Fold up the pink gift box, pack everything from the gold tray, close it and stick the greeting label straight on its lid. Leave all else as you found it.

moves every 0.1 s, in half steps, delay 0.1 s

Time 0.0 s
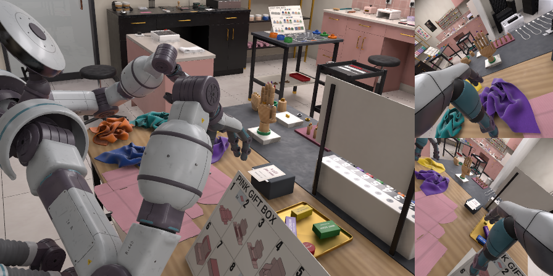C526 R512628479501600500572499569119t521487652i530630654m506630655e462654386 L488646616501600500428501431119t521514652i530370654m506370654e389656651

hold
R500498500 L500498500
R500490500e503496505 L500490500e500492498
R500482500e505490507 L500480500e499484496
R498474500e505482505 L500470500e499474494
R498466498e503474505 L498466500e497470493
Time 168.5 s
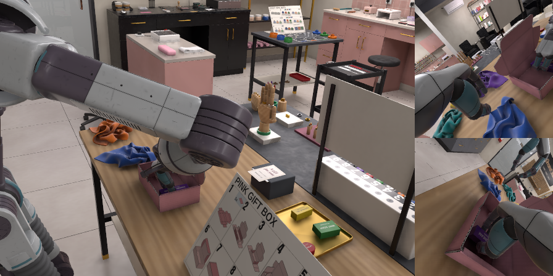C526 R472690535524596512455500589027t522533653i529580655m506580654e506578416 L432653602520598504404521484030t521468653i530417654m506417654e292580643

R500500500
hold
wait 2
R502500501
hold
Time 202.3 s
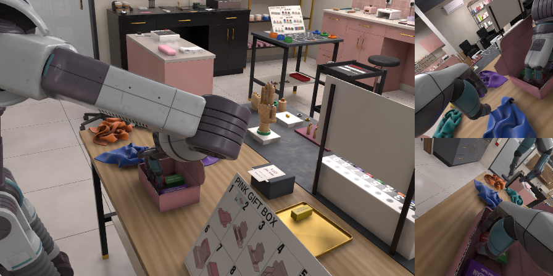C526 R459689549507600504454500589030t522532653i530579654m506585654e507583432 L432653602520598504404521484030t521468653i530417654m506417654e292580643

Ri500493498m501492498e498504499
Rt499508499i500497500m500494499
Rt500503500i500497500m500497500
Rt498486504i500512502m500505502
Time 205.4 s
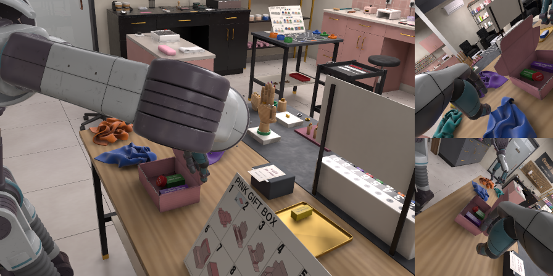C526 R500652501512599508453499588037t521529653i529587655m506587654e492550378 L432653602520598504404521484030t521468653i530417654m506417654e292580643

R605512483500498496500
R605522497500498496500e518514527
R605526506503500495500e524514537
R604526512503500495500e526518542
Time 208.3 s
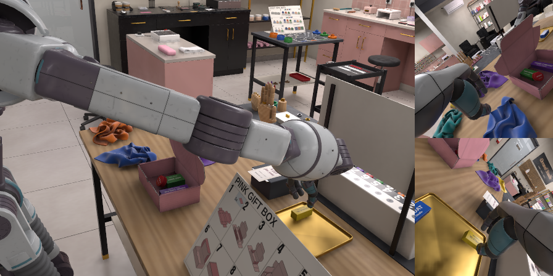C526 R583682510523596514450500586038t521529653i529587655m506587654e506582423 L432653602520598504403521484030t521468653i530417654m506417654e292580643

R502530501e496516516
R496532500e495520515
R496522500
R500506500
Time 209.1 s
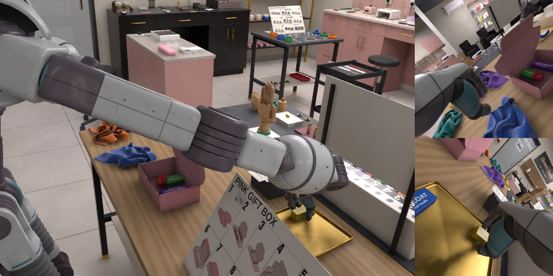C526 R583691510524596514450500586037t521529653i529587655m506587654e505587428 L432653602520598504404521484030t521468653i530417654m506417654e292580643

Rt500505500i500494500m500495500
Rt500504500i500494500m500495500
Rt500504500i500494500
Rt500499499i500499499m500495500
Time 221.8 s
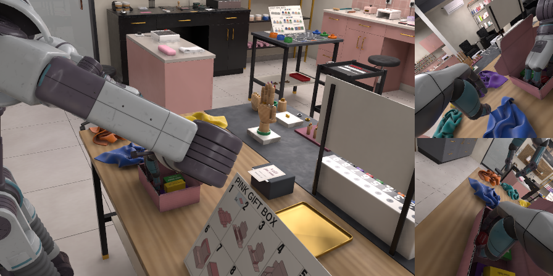C526 R457689548505600502466500594047t521524653i530592655m506592655e502595425 L432653602520598504404521484030t521468653i530417654m506417654e292580643

R503420490
R509416478
R526432453498502499500
R541456427498508499500e492448418
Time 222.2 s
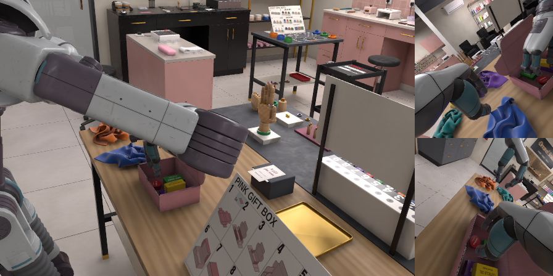C526 R458672545505600502466500594047t521524653i530592655m506592655e504586420 L432653602521598504404521484030t521468653i530417654m506417654e292580643

R548478414496520496500e479468404
R550488413496530491500e467488401
R550498413495536488500t500498500i499502500m500502500e459500403
R552500414495536488500e456498409
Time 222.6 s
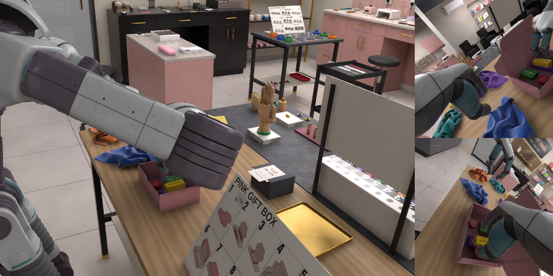C526 R469668527510600499483503598048t521524653i530592655m506592655e500579400 L432653602520598504404521484030t521468653i530417654m506417654e292580643

R554500415495536488500e457494416
R554502415495536488500m500500499e457492425
R560502421496536487500e459490435
R566500426496536487500
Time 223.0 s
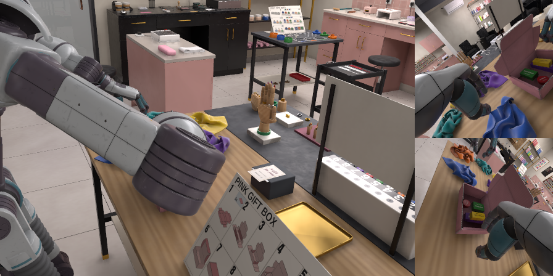C526 R481668508516598492510506599051t521522653i529594655m506593655e490578381 L432653602521598504404521484030t521468653i530417654m506417654e292580643

R572502433493536487500
R579502441493536487500
R590502456495538488500
R596500470495538488500
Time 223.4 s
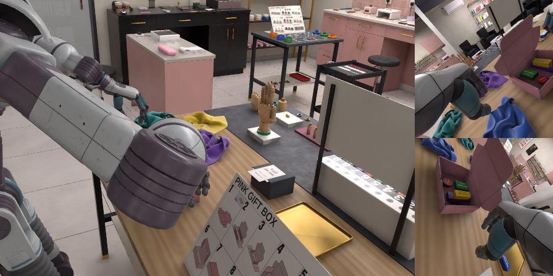C526 R497668494521596483537508592051t521522653i529594655m506593654e483576371 L432653602520598504404521484030t521468653i530417654m506417654e292580643

R599500485495536488500e516504522
R602502498496536487500e527508536
R603504500494536486500e528514543
R603506496493536487500e526518542
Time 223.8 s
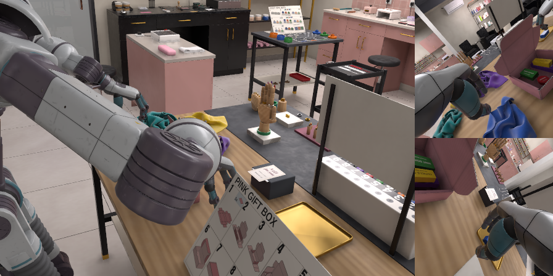C526 R519668490523594474562506578051t521522653i529594655m506593654e486576374 L432653602520598504403521484030t521468653i530417654m506417654e292580643

R602508489495536488500e522516540
R598516482495536488500e520518539
R598516478496536487500e519518539
R590518476496532487500
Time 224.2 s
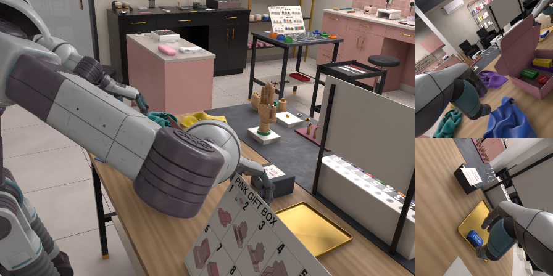C526 R541670487522591465581503558051t521522653i529594655m506593654e490580382 L432653602520598504404521484030t521468653i530417654m506417654e292580643

R556512486496520491500
hold
R502500501
hold
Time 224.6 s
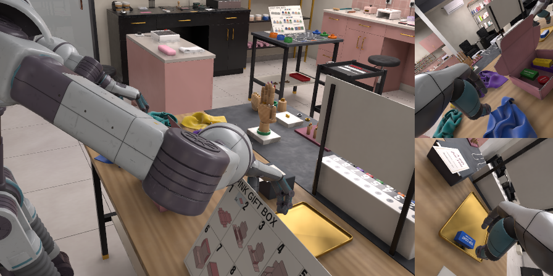C526 R551672484521589460588500547051t521522653i529594655m506593654e492582387 L432653602520598504404521484030t521468653i530417654m506417654e292580643

hold
R499502502
hold
R501504503
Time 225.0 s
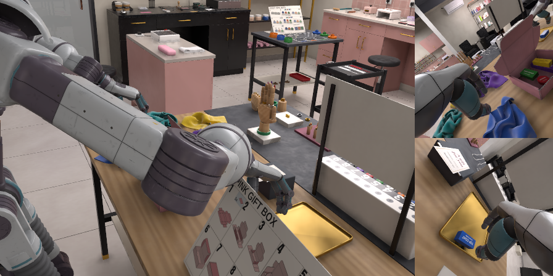C526 R551672484521589460588500547051t521522653i529594655m506593654e492582387 L432653602520598504404521484030t521468653i530417654m506417654e292580643

hold
hold
hold
R494542504
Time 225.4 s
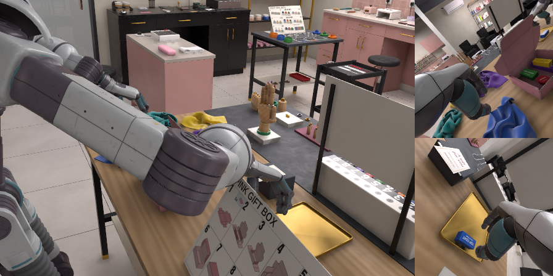C526 R551672484522589460588500547051t521522653i529594655m506593654e493583387 L432653602520598504404521484030t521468653i530417654m506417654e292580643

R488580505
R489580504e501532521
R499548502
R501534503
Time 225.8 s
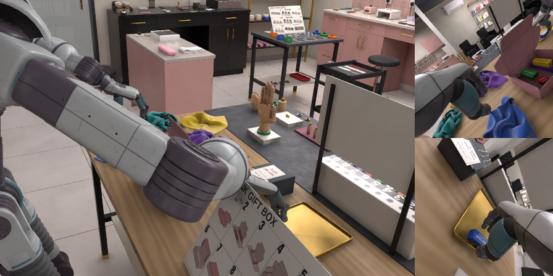C526 R550685485521589460588500547051t521522653i529594655m506593654e492588391 L432653602520598504404521484030t521468653i530417654m506417654e292580643

R498534499
R499520497
hold
R500500500
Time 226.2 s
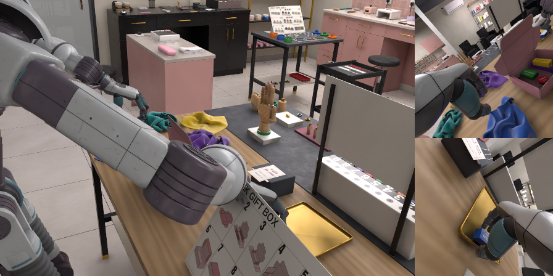C526 R549691485521589460588500547051t521522653i529594655m506593654e492591392 L432653602520598504404521484030t521468653i530417654m506417654e292580643

Rt500503500i500498500m500499500
Rt500506500i500494500m500495500
hold
Rt500505500i500494500m500495500
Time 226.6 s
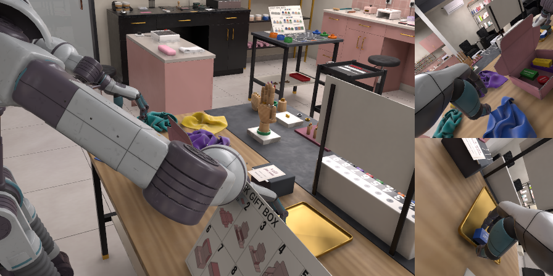C526 R549691485521589460588500548044t521525653i529590655m506591654e492591392 L432653602520598504404521484030t521468653i530417654m506417654e292580643

Rt501499500i500494500m500496500
Ri501494500m500496500
Ri501494500m500496500
Rt500499500i500494500m500496500
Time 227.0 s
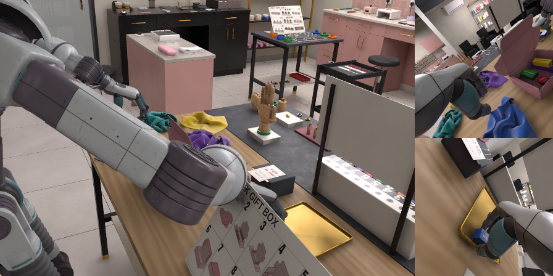C526 R549691485521589460588500548038t521526653i530583655m506585654e492591392 L432653602520598504404521484030t521468653i530417654m506417654e292580643

Ri500494500m500496500
Ri500494500m500496500
Ri500494500m500496500
Ri500494500m500496501
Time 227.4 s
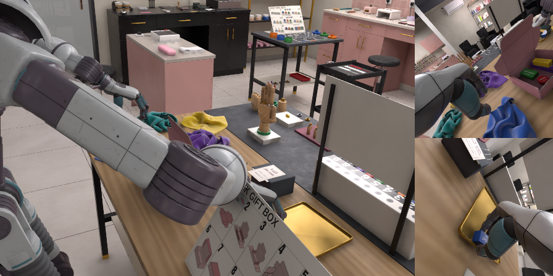C526 R549691485522589460588500548032t521525653i530576655m506581654e492591392 L432653602520598504404521484030t521468653i530417654m506417654e292580643

Ri500493500m500496501
Ri500499499m500495500
R500500500m500494499
R500496500m500494499
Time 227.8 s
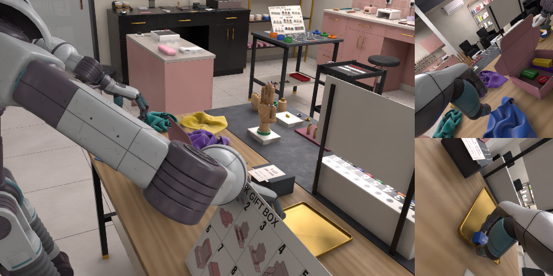C526 R550691485522589460588500548029t521525654i530573655m506576655e492591392 L432653602520598504404521484030t521468653i530417654m506417654e292580643

R500488500t501510499i500493499m500498499
R500472500t501517497i500489497m500498498
R500458500t501522496i499486496m500497498
R500440500t501520496m500495498
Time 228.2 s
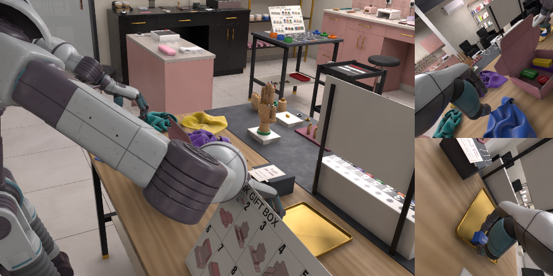C526 R549687485522589460588500548026t521527653i530572655m506574654e492590391 L432653602520598504404521484030t521468653i530417654m506417654e292580643

R500432500i499486496e504466484
R502454501m501494498
R500484500i500485495
hold
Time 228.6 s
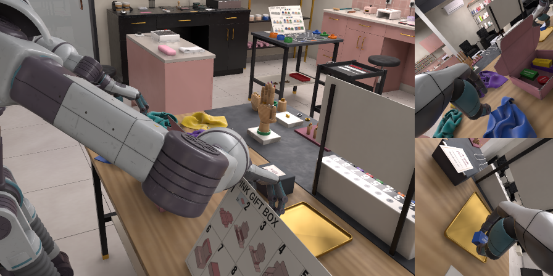C526 R549676485522589460588500548025t520527653i530572656m506574655e493584388 L432653602520598504404521484030t521468653i530417654m506417654e292580643

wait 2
R500500500
hold
R501498498
Rt503519496
